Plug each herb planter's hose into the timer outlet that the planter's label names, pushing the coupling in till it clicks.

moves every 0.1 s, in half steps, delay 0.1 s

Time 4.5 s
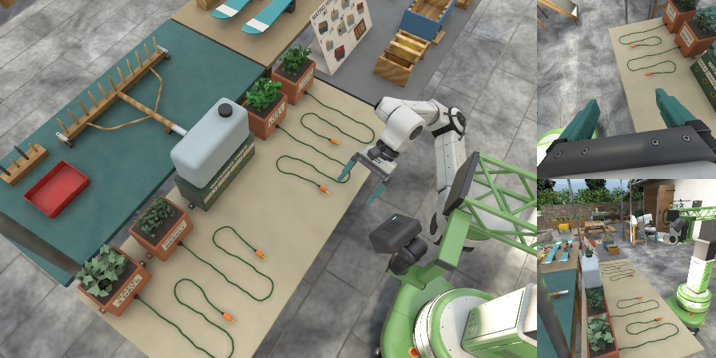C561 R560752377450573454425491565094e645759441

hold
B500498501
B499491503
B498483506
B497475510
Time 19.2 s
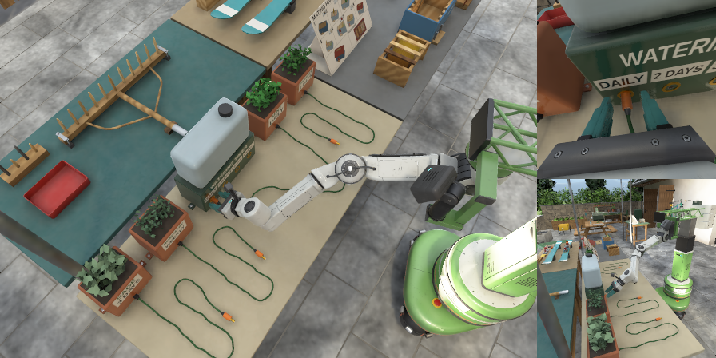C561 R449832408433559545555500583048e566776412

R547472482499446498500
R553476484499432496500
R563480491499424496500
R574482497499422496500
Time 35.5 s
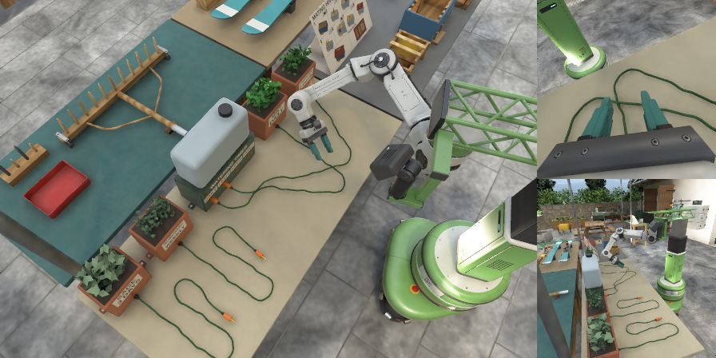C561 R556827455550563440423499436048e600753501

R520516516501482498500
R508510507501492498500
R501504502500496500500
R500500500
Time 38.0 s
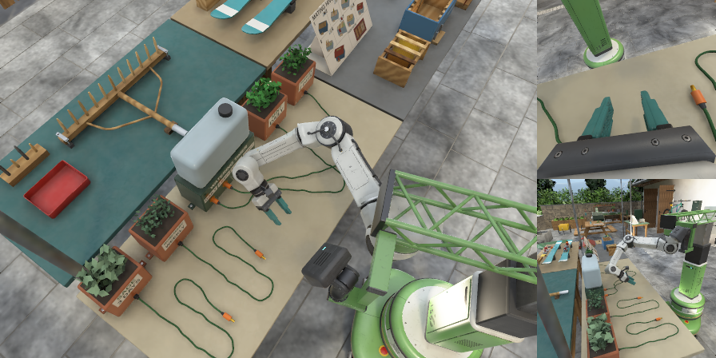C561 R511830386559562449435500424048e550754430

B515550499
B513544500
B511537500
B509530500
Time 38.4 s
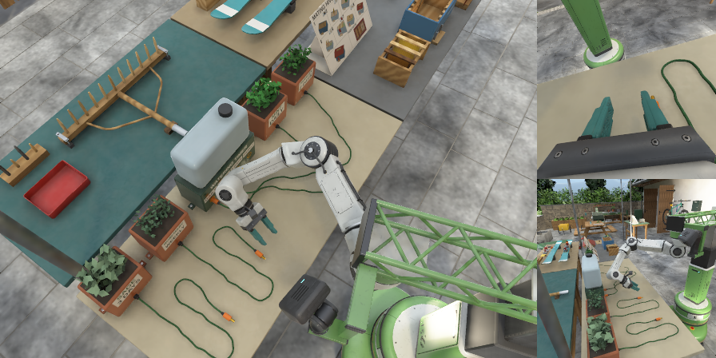C561 R497830366559562449435500424048e535754408

B507523500
B505514500
B502506500
hold
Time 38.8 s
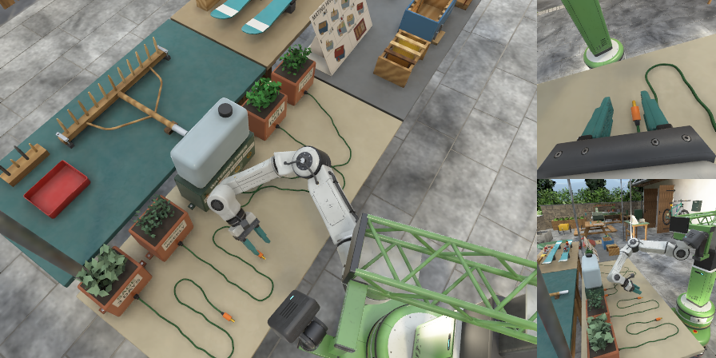C561 R493830360559562449435500424048e531754402

hold
hold
R495504496
R489514495500500500484
R487532494
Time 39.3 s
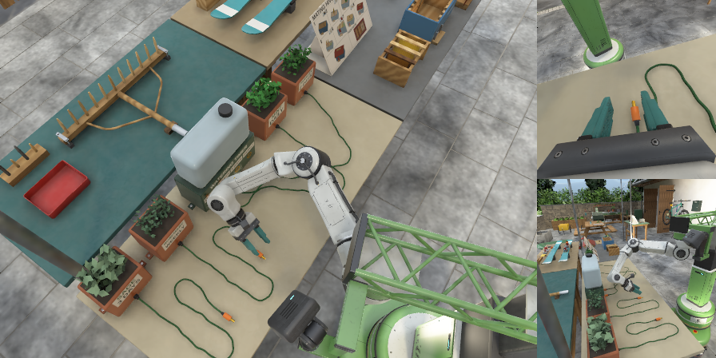C561 R493831360559562449435500424048e531755402

R491546495502498501500
R495550496
R499544498e504552499
R500532500e510542501
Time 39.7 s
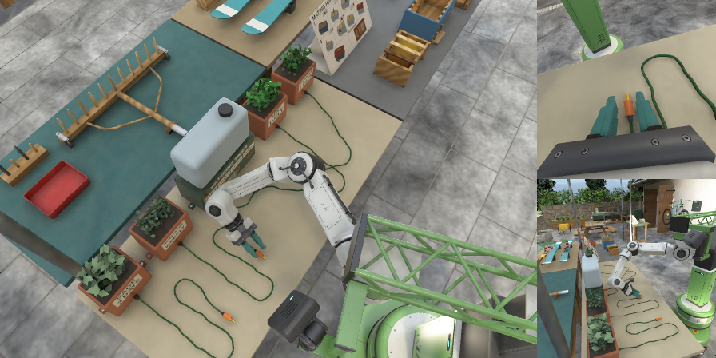C561 R491840359560563450436500424032e527764400

R500520500e504520499
R500510500e496506499
Re500498500
hold
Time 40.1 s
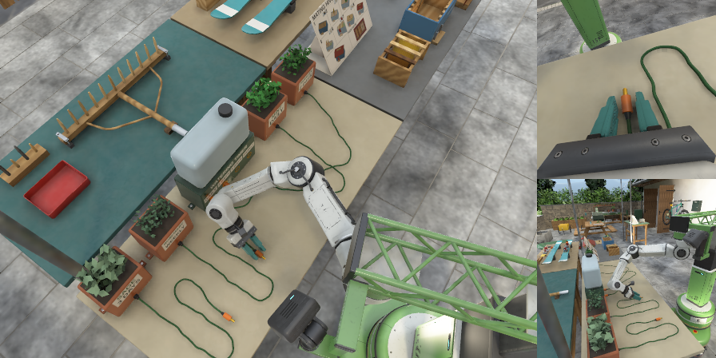C561 R491844359560563450435500424032e528767400

R500498500500500500468
hold
hold
hold
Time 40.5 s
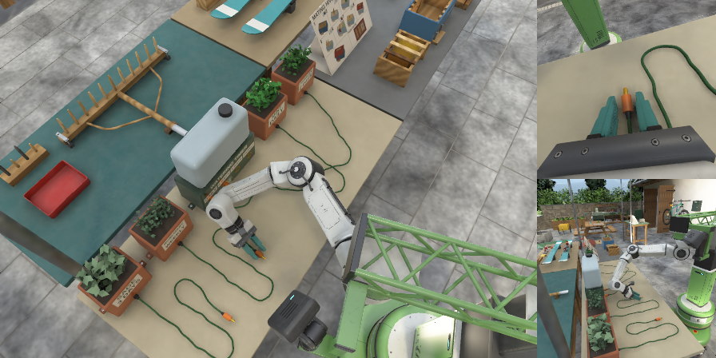C561 R491844359560563450435500424029e527767400

R500498500
hold
hold
hold
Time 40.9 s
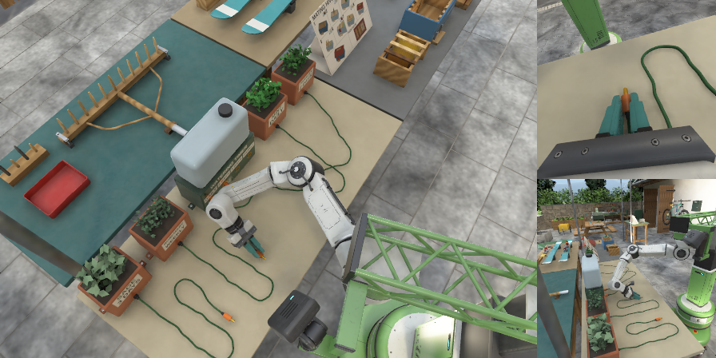C561 R491844359560563450435500424016e527767400

R501486502499502502500
R504470507499506502500
R507454525500522500500
R511448543501540498500
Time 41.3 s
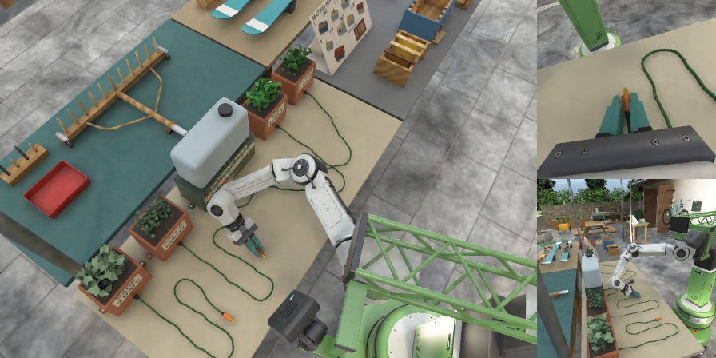C561 R491839362556563446430500428016e532763402

R513450556500558500500
R513460562498568499500e613480527
R512470572498572499500e613484518
R511476578500572500500
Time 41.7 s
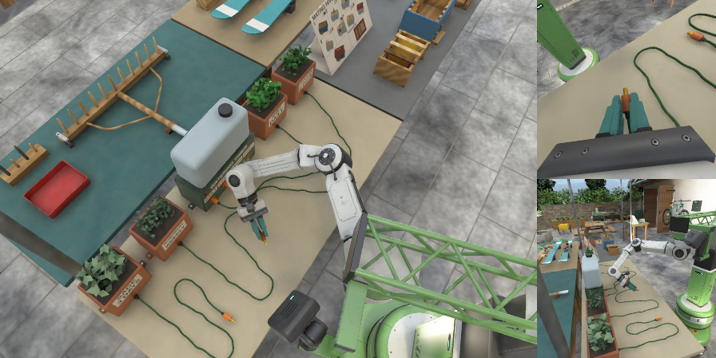C561 R494830375525563426405500468016e555759407

R511480584500572500500
R510482588500572500500
R509488592500574500500
R508492594502574501500
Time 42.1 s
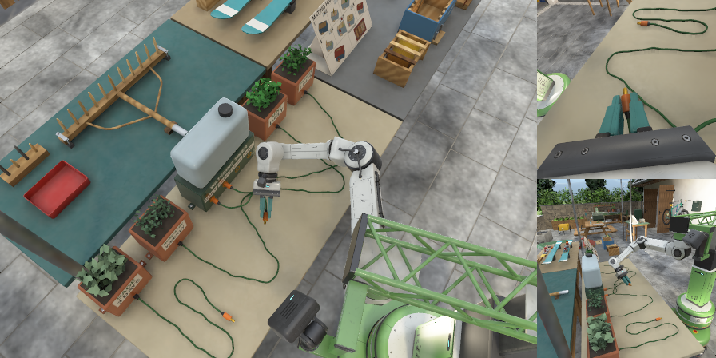C561 R496826391489563423401500514016e572759408

R506496595502572501500
R502498594500572500500e572498483
R500502592500572500500e566500482
R499504589502572501500e564500481
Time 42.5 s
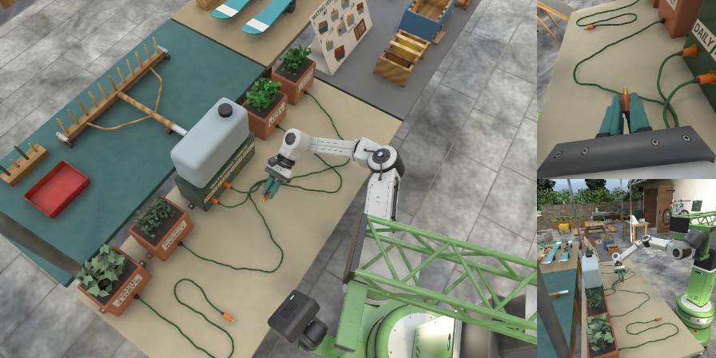C561 R497826411452563439422501563016e589760405

R496506586502574501500e560502480
R493508581500574500500e551504482
R490510576500572500500
R489512572502572501500
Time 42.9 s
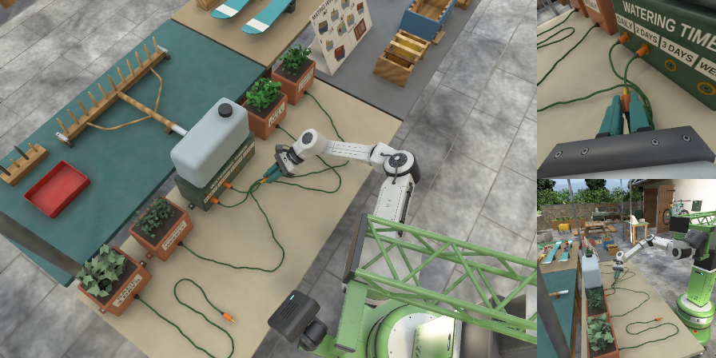C561 R495828431426563477472501596016e603761400

R487514567502574501500
R487514561502572501500
R484514554501570498500
R484514547501568498500
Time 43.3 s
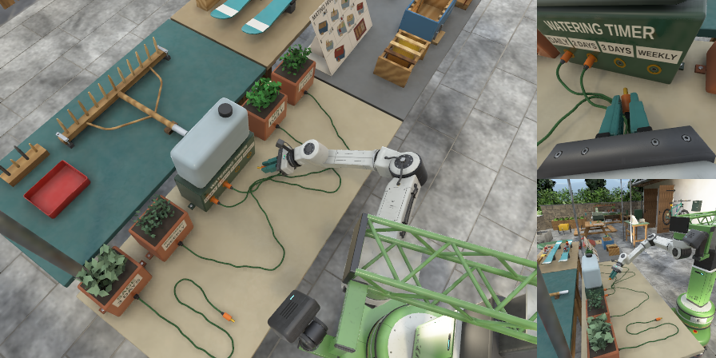C561 R493830443423563513518501598016e605759398

R479514542502560499500
R477514537502546499500e438472521
R478510527502526501500e456490514
R480508517500510500500e470502510
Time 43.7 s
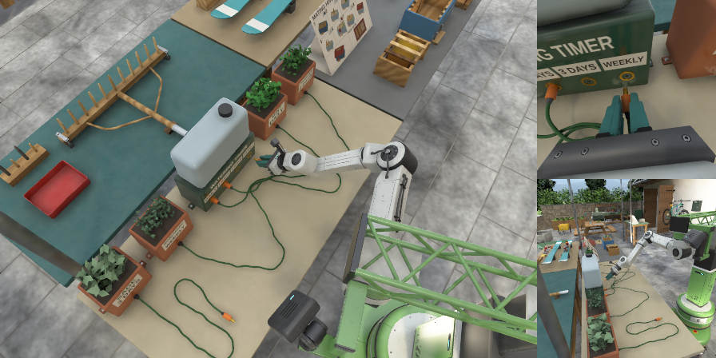C561 R488834452435563542555501584016e593751403

R487504509
hold
hold
hold
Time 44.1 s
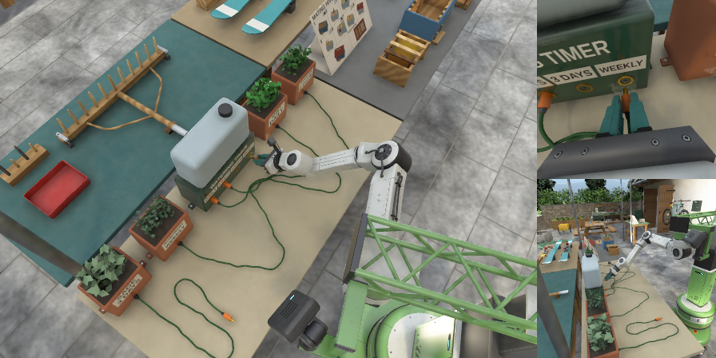C561 R487834453436563543556501583016e591751404

R497500503
R496500505
R493500508
R491500510501502498500
R486500511
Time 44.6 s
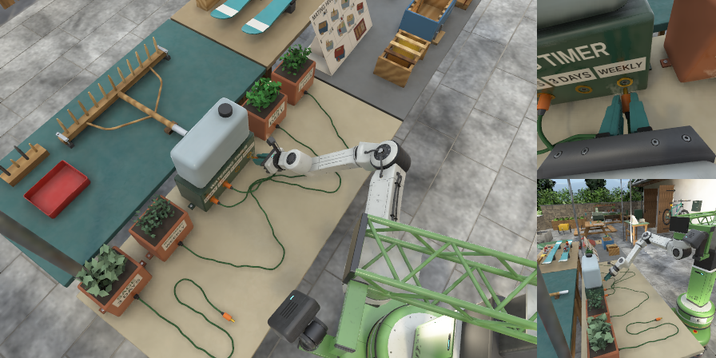C561 R486834455435563543556501583016e590752404

R487500509
R489500509
R487498509
R485498510501500502500
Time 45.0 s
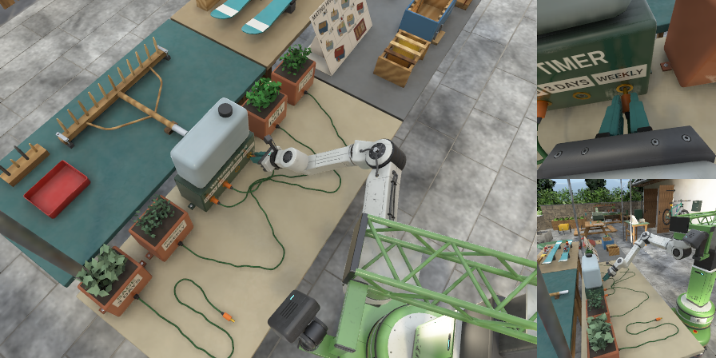C561 R484834456436564543556500583016e587751405

R485500510503500503500
R482498513
R479496515505500504500
R477494514505500506500
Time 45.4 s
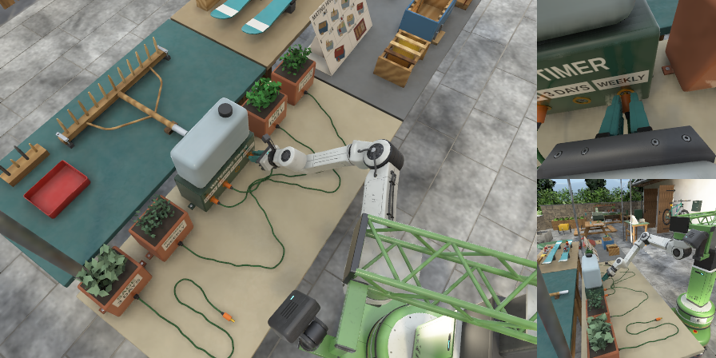C561 R481834458436563543556500583016e585752405

R472494517
R472494519
R472494517
hold
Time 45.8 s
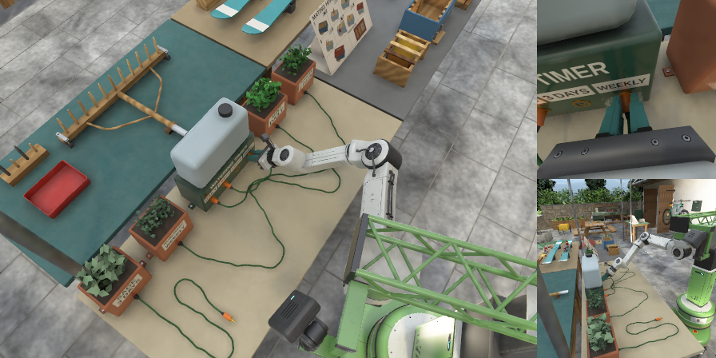C561 R480834458436563543556500583016e584752406

hold
R483496510505500506500
R490496505503500503500
R498498501501500502500
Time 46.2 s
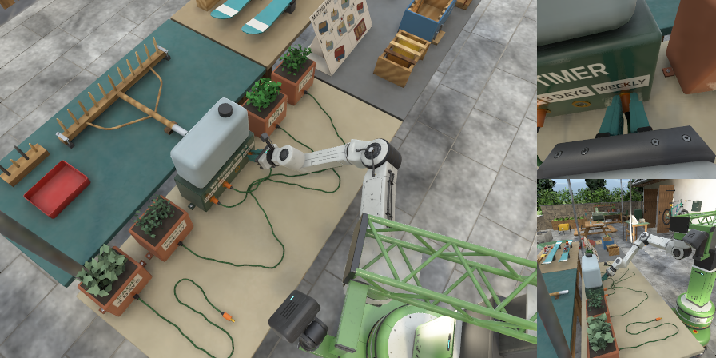C561 R480834459436564543556500583016e584752406

R503498497502500501500
R503500497
R503500497500498500500
hold
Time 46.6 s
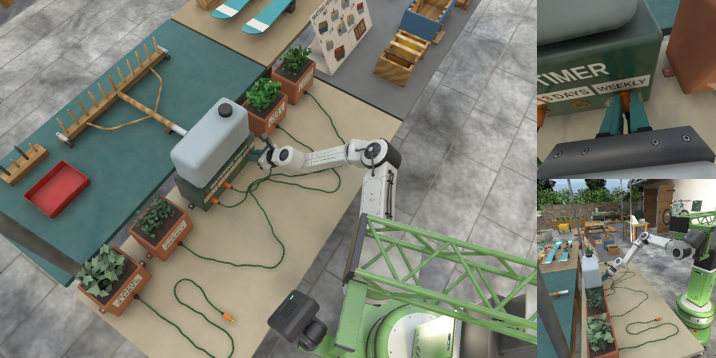C561 R480834459436563544556500583016e584752406

hold
R502500499500500500526
R501500498
R500500500
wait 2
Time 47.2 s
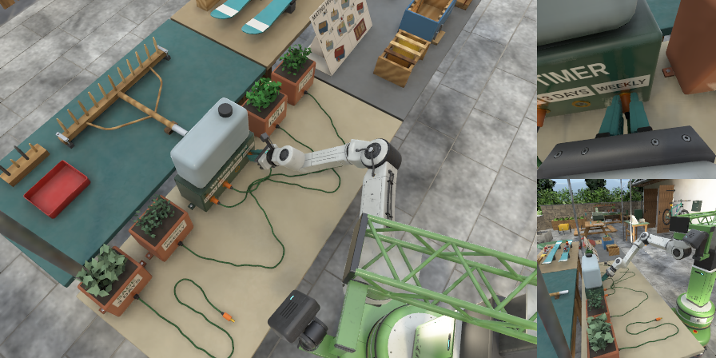C561 R480834459436564543556500583018e584752406

R501496498
R509490492
R519482485500494500500
R523474469499476502500
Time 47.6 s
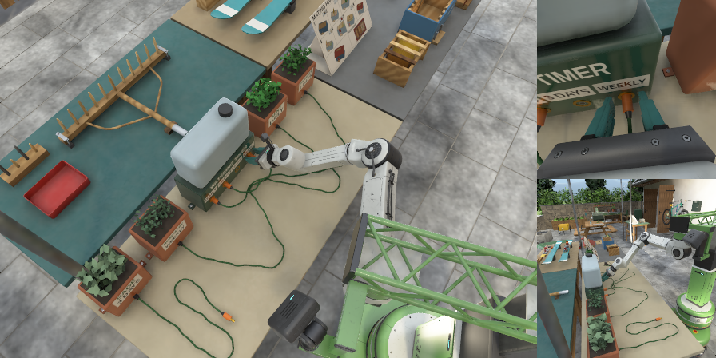C561 R481833458436564543556500583042e584751405

R524470453499454502500
R519474441499438502500
R513478433501428502500
R508482421501424502500
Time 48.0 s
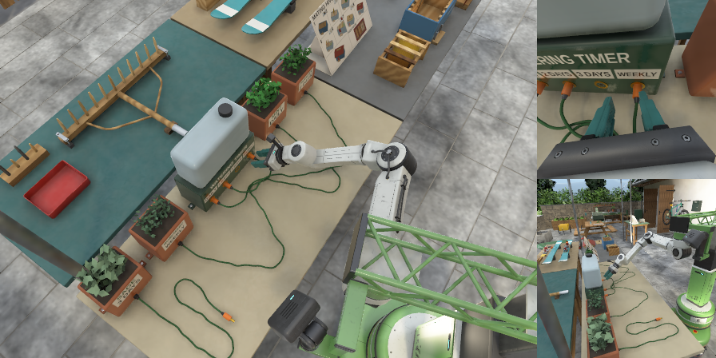C561 R486828449426563523530500595042e597754402

R507484412499422502500e506524500
R502488401499422502500e486512506
R497488389499424502500e476504512
R493490375498424501500e461502514
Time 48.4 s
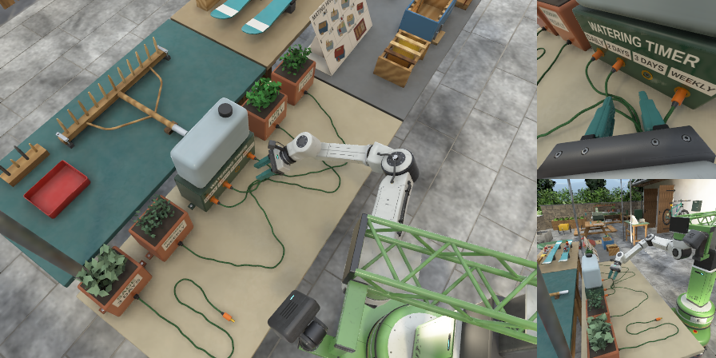C561 R487825431424562481476499597042e599759401

R491494366498422501500e451502519
R486496361498424501500e440498520
R483498358498426501500e429498521
R479502356498430501500e422504519
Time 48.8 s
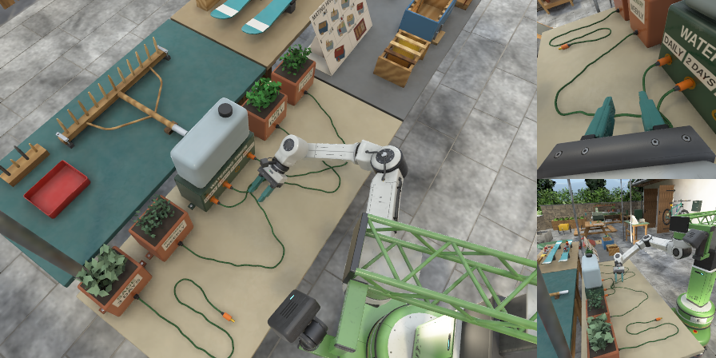C561 R485823400448561440424500565042e586759405

R478502360498434501500e412500516
R479504365498436499500
R478506367498438499500
R476506368498440499500e384510499
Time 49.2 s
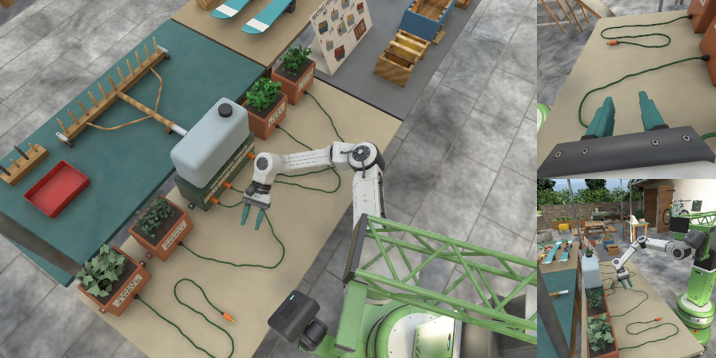C561 R481824374478560423404500528042e572759408

R473508369498442499500e371506492
R473510371498442499500e364510479
R474512374498440499500e356516466
R473514378500438500500e350516450
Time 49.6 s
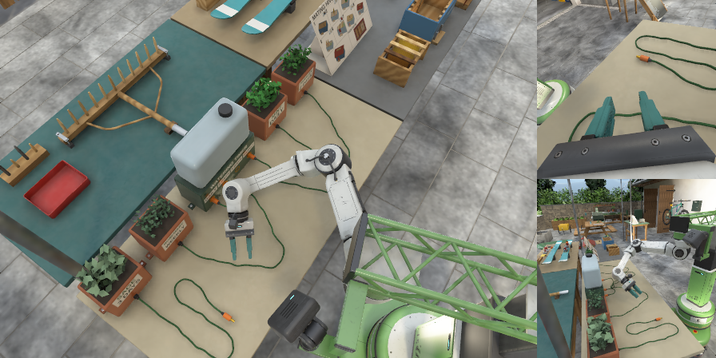C561 R475826343517559421402500479042e537763404

R473514380500436500500e341520431
R473516386498432499500e343520411
R472518394498432499500e354522395
R476520410498442499500e377518393
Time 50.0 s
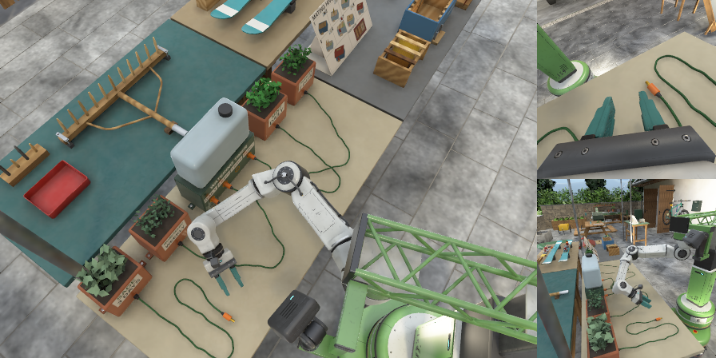C561 R470829321549558435420500440042e512765392

R481520428500454500500
R486518454500472500500
R493518475500486500500
R496510491
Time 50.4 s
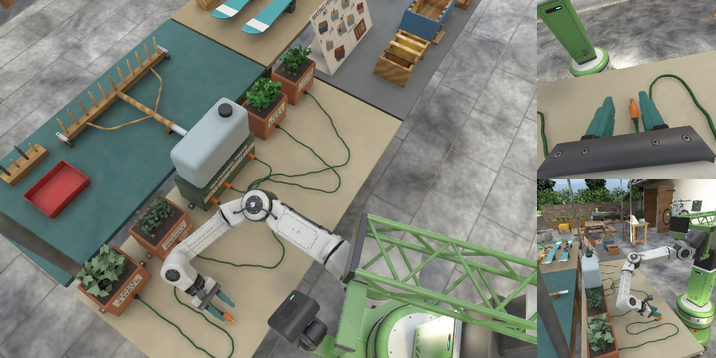C561 R465834305569557455445500416042e491769372

hold
R500500500500500500500
hold
R499500502500500500490
R499510502
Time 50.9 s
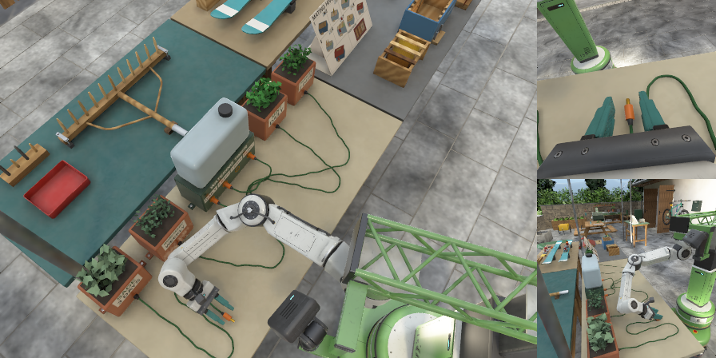C561 R465835304570557457447500415042e490770370

R499520502
R500532500
R499538502
R499532502
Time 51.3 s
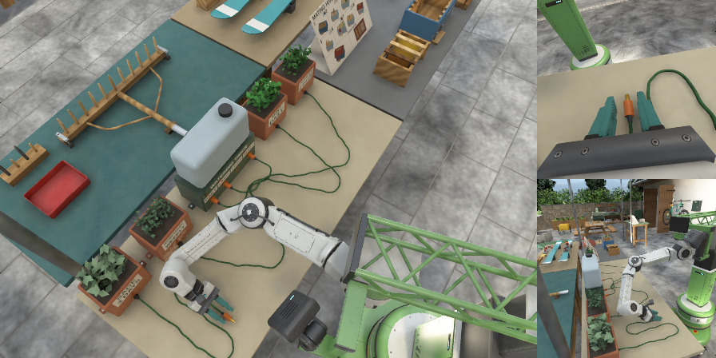C561 R465840305570557457447500415032e490773370

R500520500
R500510500
hold
hold
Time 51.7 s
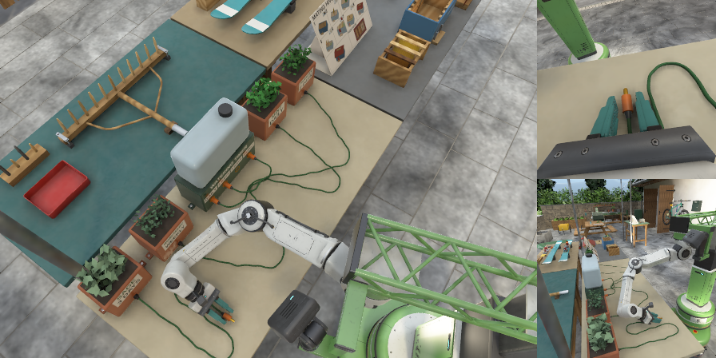C561 R465844305570557457447500415032e490777368

R500498500500500500468
hold
hold
hold
hold
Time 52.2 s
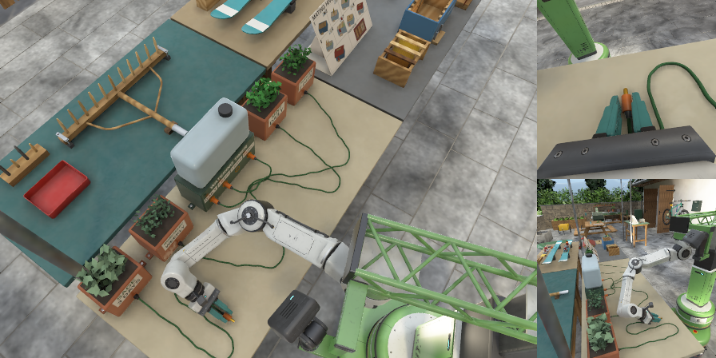C561 R465844305570557457447500415018e490777368

hold
hold
hold
R501486502500502500500
R505472512500504500500
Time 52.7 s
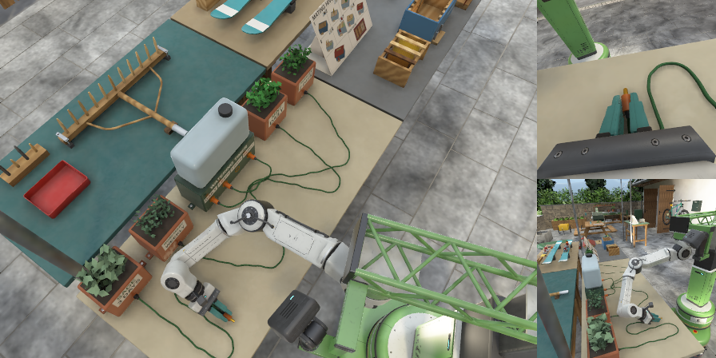C561 R465844305570557457447500415015e490777368

R513458535500518500500
R519450558500536500500e569462587
R523454578500554500500e607464610
R526462589500564500500e632470611
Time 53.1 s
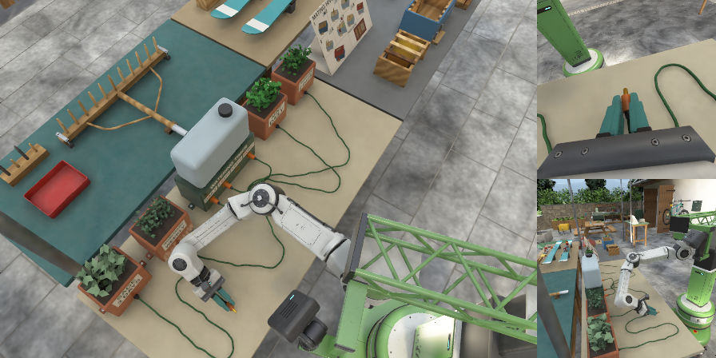C561 R468834316557558441428500431015e504769385

R527468600498570499500e655476603
R526472605498570499500e665480585
R526480612500570500500e664486566
R525482616500568500500e661484547
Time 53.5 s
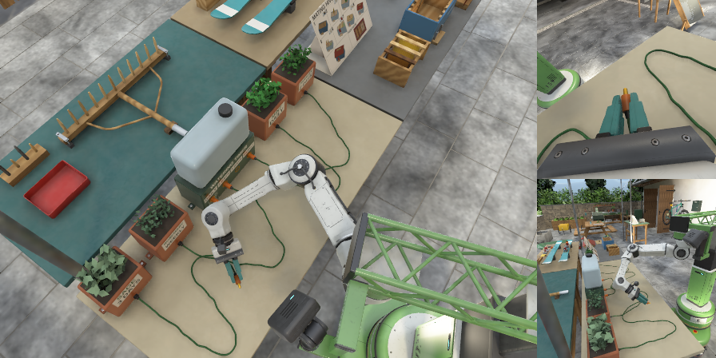C561 R473829335525557422405500469015e529765401

R524486619500568500500e651488531
R522490623500568500500e647494516
R522492625500568500500e636494504
R519494626500568500500e628494491
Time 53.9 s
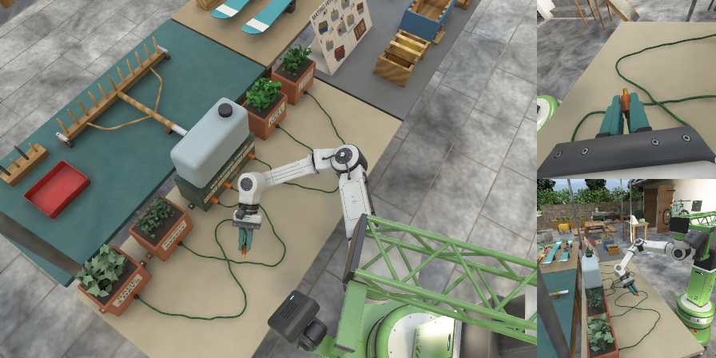C561 R478826361484558420402500519016e562763408

R516498625500570500500e615502485
R514502625500572500500e604506480
R511504620500572500500e590504478
R508504615502570501500
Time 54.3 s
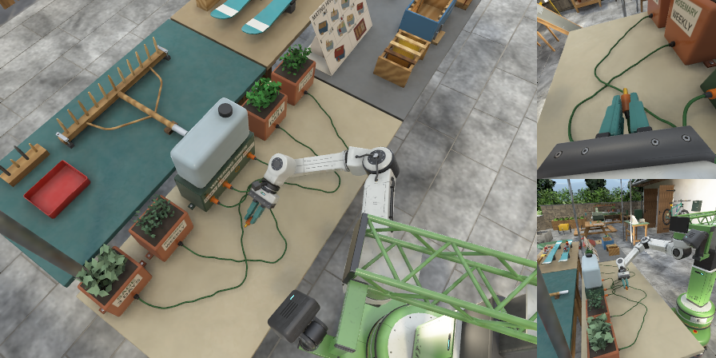C561 R481826387446557438424500566015e586763405

R506508610502570501500
R503506605500572500500
R499510596500572500500
R498512587501572498500
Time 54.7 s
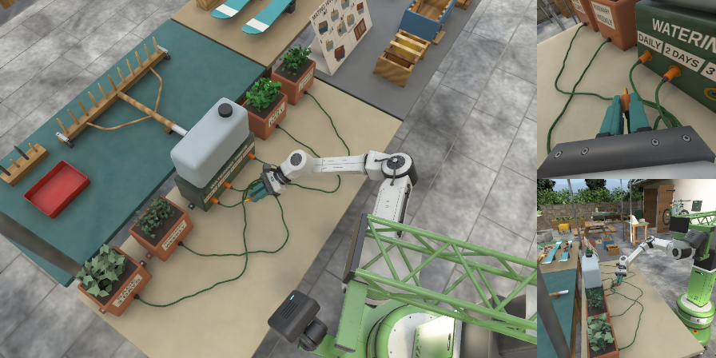C561 R482828413421557478474501596015e602764400

R494512577502572499500
R493512573502570501500
R490514564500570500500
R488514555500568500500e448464520
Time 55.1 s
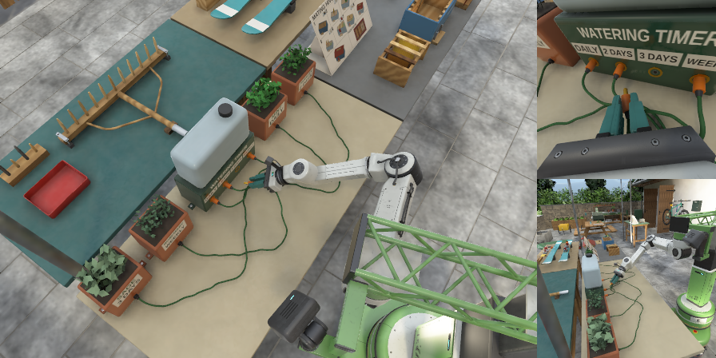C561 R481831427420558515519501598015e603762400

R485512546502558499500e438474521
R482514541502544499500e438488519
R480510532502526499500e448498514
R482506520
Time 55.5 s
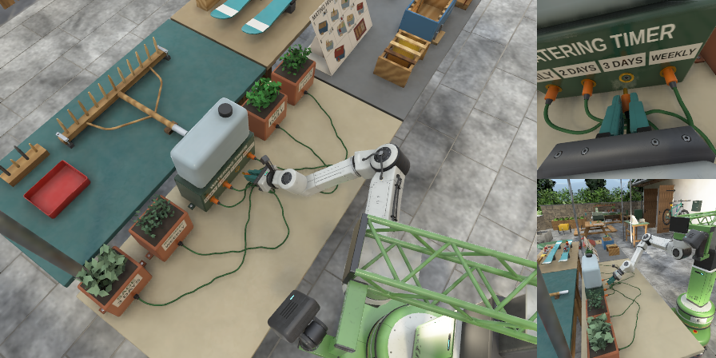C561 R477833436431558544554500584015e591756404

R489502509500502500500
hold
R498500499500500500500
hold
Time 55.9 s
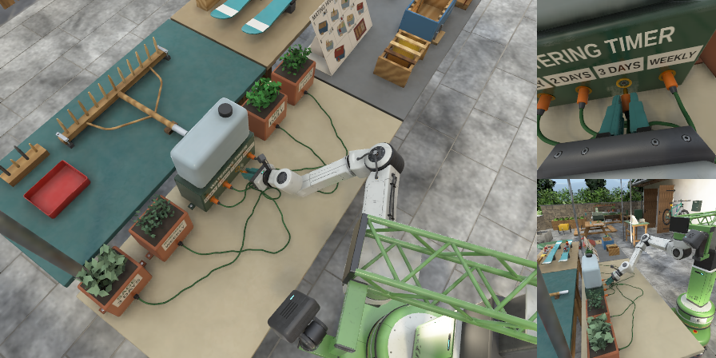C561 R475834438432558546556500583015e587757405

hold
R498498501
R495498503
R490498505501500498500
R487498509
